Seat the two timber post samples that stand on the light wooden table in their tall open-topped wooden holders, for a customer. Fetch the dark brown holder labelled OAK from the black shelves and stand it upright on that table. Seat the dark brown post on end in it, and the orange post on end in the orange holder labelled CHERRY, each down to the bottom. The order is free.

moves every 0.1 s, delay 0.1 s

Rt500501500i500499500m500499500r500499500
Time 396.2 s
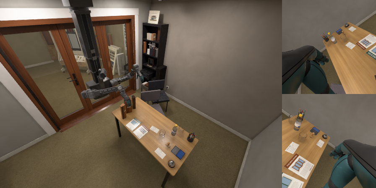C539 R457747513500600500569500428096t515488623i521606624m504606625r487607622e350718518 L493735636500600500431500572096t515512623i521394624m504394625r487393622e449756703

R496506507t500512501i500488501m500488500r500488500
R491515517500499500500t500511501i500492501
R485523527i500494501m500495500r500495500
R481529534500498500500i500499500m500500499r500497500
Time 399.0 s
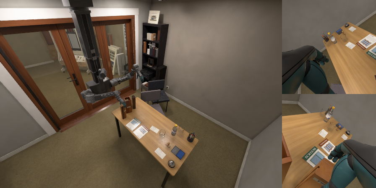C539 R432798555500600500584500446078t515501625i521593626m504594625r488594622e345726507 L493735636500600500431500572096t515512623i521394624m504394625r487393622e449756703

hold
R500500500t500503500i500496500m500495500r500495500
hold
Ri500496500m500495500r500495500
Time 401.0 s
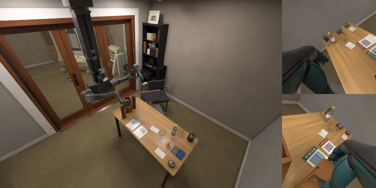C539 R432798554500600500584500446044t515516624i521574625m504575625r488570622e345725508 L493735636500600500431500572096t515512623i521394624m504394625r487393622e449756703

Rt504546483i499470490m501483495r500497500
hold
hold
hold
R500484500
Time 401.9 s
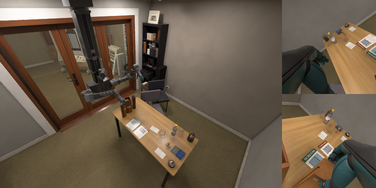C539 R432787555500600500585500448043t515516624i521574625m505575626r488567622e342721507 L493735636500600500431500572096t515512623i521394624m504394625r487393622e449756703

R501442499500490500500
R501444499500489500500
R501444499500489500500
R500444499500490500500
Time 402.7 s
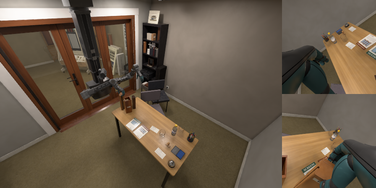C539 R432742555500600500597500475043t515516624i521574625m505575626r488567622e334712509 L493735636500600500431500572096t515512623i521394624m504394625r487393622e449756703

R506450517500485500500
R510461527500483500500
R513472536500482499500e520494523
R516485543500481499500e523497525
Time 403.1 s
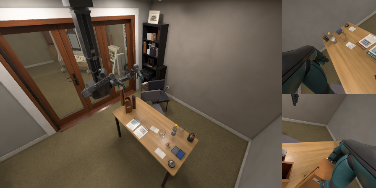C539 R434722561499600500600501496043t515516624i521574625m505575626r488567622e339708515 L493735636500600501431500572096t515512623i521394624m504394625r487393622e449756703

R517493548500481500500e524499528
R518500550501481500500e521496531
R517501549501482500500e515491534
R514503539500486499500e510491529
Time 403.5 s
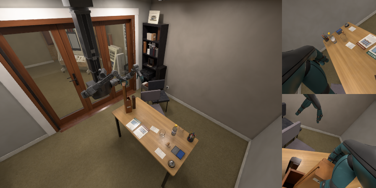C539 R440719580499600500597501523043t515516624i521574625m505575626r488567622e348707527 L493735636500600501431500572096t515512623i521394624m504394625r487393622e449756703

R510505528500490499500e507494521
R506504514e503497510
Rt506545483m500482494
hold
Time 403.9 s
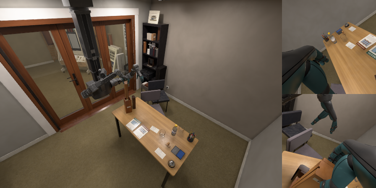C539 R445721593500600500593500538043t515516624i521574625m505575626r488567622e352704536 L493735636500600501431500572096t515512623i521394624m504394625r487393622e449756703

hold
R499504498500498500500
R499508497500497500500e497501494
R499507497e497499496
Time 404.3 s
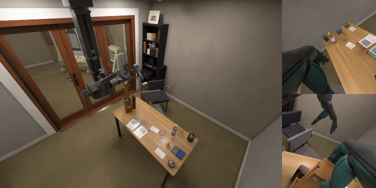C539 R445722593500600500592500538043t517516625i521574625m504574626r488567622e352704535 L493735636500600500431500572096t515512623i521394624m504394625r487393622e449756703

R500501498500499500500e498498499
hold
hold
R499499502500499500500
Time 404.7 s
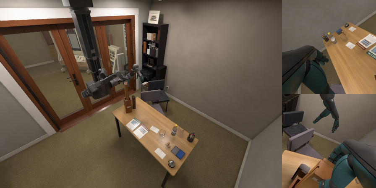C539 R445724592500600500592500540043t517516625i521574625m504574626r488567622e351704534 L493735636500600500431500572096t515512623i521394624m504394625r487393622e449756703

R498500503500498500500t503545483
hold
R500499501
hold
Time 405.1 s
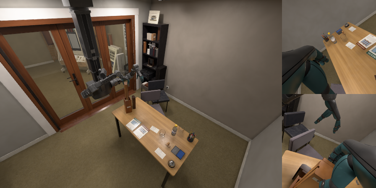C539 R444724593500600500591500542043t516516625i521574625m504574626r488567622e351704534 L493735636500600500431500572096t515512623i521394624m504394625r487393622e449756703

hold
hold
R500501500
R500503499
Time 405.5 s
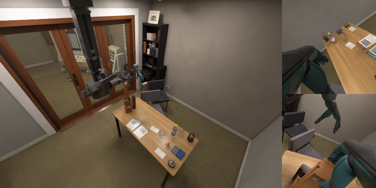C539 R444724593500600500591500542043t516516625i521574625m504574626r488567622e351705534 L493735636500600500431500572096t515512623i521394624m504394625r487393622e449756703

R501504499
R501504499
R501504500
R500502499
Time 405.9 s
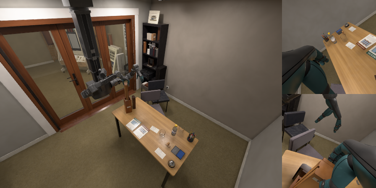C539 R444726593500600500591500542043t516516625i521574625m504574626r488567622e351705533 L493735636500600500431500572096t515512623i521394624m504394625r487393622e449756703

R500498500t502545484
hold
hold
hold
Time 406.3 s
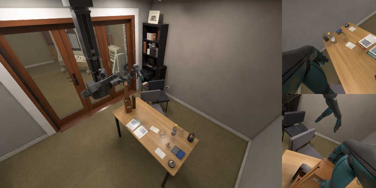C539 R444726592500600500591500542043t515516625i521574625m504575626r488567622e351705533 L493735636500600500431500572096t515512623i521394624m504394625r487393622e449756703

hold
hold
R500497499
R501496498
R501496498
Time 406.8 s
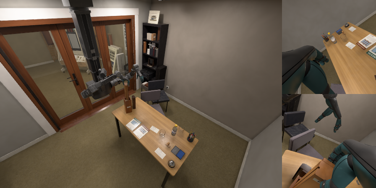C539 R444726592500600500591500542043t514516625i521574625m504575626r488567622e351705533 L493735636500600500431500572096t515512623i521394624m504394625r487393622e449756703

hold
R500498500t505545483
hold
hold
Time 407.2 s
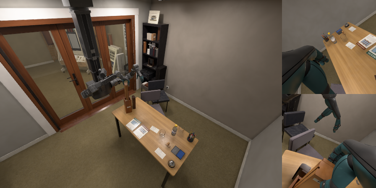C539 R445726592500600500591500542043t515516624i521574625m504575626r488567622e351705533 L493735636500600500431500572096t515512623i521394624m504394625r487393622e449756703

R500498501500501500500
R499499502500502500500
R499501501500502500500
R500503500
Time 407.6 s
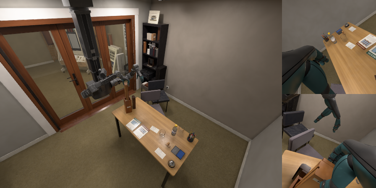C539 R444726592500600500591500540043t515516624i521574625m504575626r488567622e351705533 L493735636500600500431500572096t515512623i521394624m504394625r487393622e449756703

R501504500
R500505500
R500498500
hold
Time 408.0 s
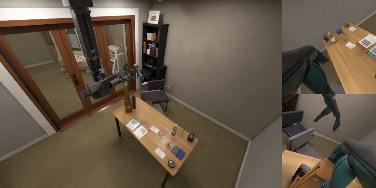C539 R445727592500600500592500540043t515516624i521574625m504575626r488567622e351705533 L493735636500600500431500572096t515512623i521394624m504394625r487393622e449756703

hold
hold
hold
hold
R500497500
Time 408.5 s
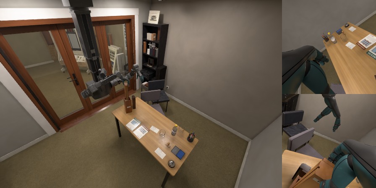C539 R444726592500600500592500540043t515516624i521574625m504575626r488567622e351705533 L493735636500600500431500572096t515512623i521394624m504394625r487393622e449756703

R500496500
R500496500
hold
hold
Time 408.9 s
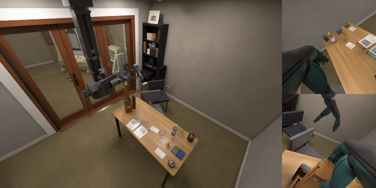C539 R444726592500600500592500540043t515516624i521574625m504575626r488567622e351705533 L493735636500600500431500572096t515512623i521394624m504394625r487393622e449756703

hold
R500500500
R500503499m500481493
R500505499
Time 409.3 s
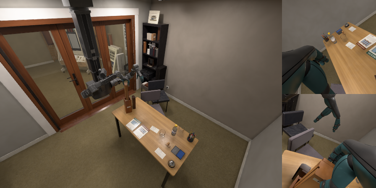C539 R444726592500600500592500540043t515516624i521574625m504575626r488567622e351705533 L493735636500600500431500572096t515512623i521394624m504394625r487393622e449756703

R500505499
R500503500
hold
hold
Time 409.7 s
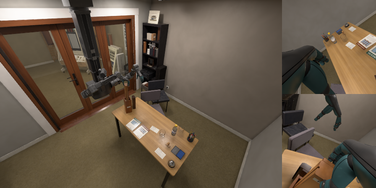C539 R444728592500600500592500540043t515516624i521574625m504574626r488567622e351706532 L493735636500600500431500572096t515512623i521394624m504394625r487393622e449756703

R500510500
R500523500
R501537500
R500543500
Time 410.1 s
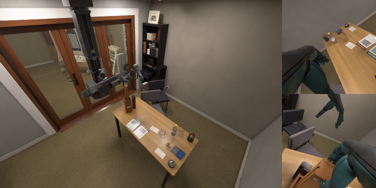C539 R444735592500600500592500540043t515516624i521574625m504574626r488567622e351707530 L493735636500600500431500572096t515512623i521394624m504394625r487393622e449756703

R500549501e501510489
R500549501e501509491
R500550501e506517489
R500550500e509524487
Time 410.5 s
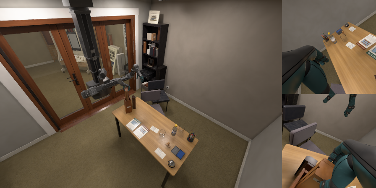C539 R445755592500600500592500540043t515516624i521574625m504574626r488567622e351711525 L493735636500600500431500572096t515512623i521394624m504394625r487393622e449756703

R500550501e511529487
R500549501e511531488
R500549501e512536489
R500547501e511538490
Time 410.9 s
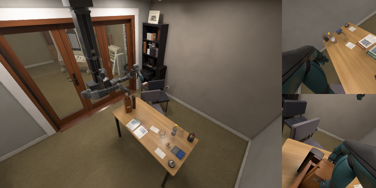C539 R445777592500600500592500540043t515516624i521574625m504574626r488567622e355723520 L493735636500600500431500572096t515512623i521394624m504394625r487393622e449756703

R500539501e509536492
R500528500e506530494
R500514500e503517497
R500504500
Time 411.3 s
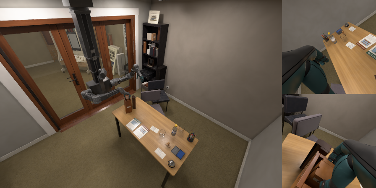C539 R445792593500600500592500540043t515516624i521574625m503574626r488567622e359737516 L493735636500600501431500572096t515512623i521394624m504394625r487393622e449756703

hold
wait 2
R500500500
R501503500
R500504500
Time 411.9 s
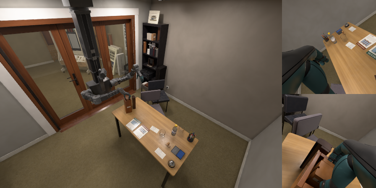C539 R445793593500600500592500540043t515516624i521574625m504574626r488567622e359739516 L493735636500600500431500572096t515512623i521394624m504394625r487393622e449756703

R500504500
R500505500e501509498
R500505500e502510499
R500498499e500497501
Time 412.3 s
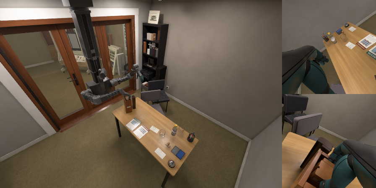C539 R445795593500600501592500540043t515516624i521574625m504574625r488567622e360741516 L493735636500600500431500572096t515512623i521394624m504394625r487393622e449756703

Re500494502
hold
hold
Rt502545483i499470491
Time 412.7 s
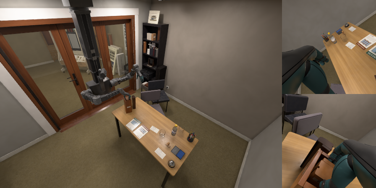C539 R445795592500600500592500540043t516516624i521574625m503574625r488567622e360740516 L493735636500600500431500572096t515512623i521394624m504394625r487393622e449756703

hold
R500500500t501533491i500479495m501487496
Rt501510499i501494499m501496499
Rt501499500i501501500m500501500r500501500
Rt501497500i500504500m500503500r500504500
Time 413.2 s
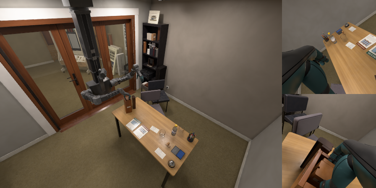C539 R445795593500600501592500540044t515515625i520574626m504575626r488567622e360740516 L493735636500600500431500572096t515512623i521394624m504394625r487393622e449756703

Rt500495500i500505500m500505500r500507500
Rt500491499i500510499m500510499r500516500
Rt499493499r500513500
Ri500503500m500505500
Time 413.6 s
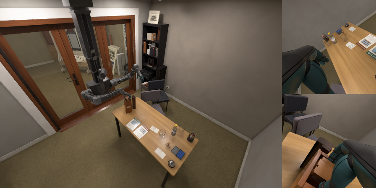C539 R445794593500600500592500540053t516513624i521581626m504580625r488575622e360740516 L493735636500600500431500572096t515512623i521394624m504394625r487393622e449756703

Rt499493500
Ri501502500
Ri501503500m501505501
Rt499492501
Ri500504500m500506501
Rt498491500m500506501
R500499501m500507501 L500498500
R500495500t498490500e500493501 L500494500e500494500
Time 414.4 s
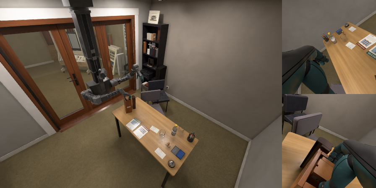C539 R445794592500600500592500540054t516513625i521582625m504581625r488583622e360740516 L493735636500600500431500572096t515512623i521394624m504394625r487393622e449756703

R500490500t498490500e500488501 L500490500e500490500
R500487500i500501500m500502500e500485500 L500486500e500486500
R500484500t501503500i500498500m500496499e501484500 L500483500e500483500
R500480500t501506500i500497500m500495499e501480500 L500480500e500480500
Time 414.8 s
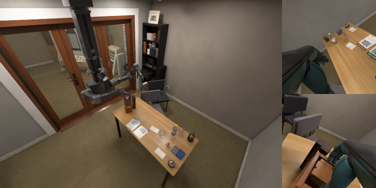C539 R445791593500600500592500540068t514504625i521586625m504588626r488583622e359736516 L493731636500600500431500572096t515512623i521394624m504394625r487393622e449752703

R500476500t501506500e500477500 L500477500e500477500
R500473500e500476501 L500474500e500474500
R500474500t500502500e500477501 L500474500e500474500
R500478500e500479500 L500477500e500477500
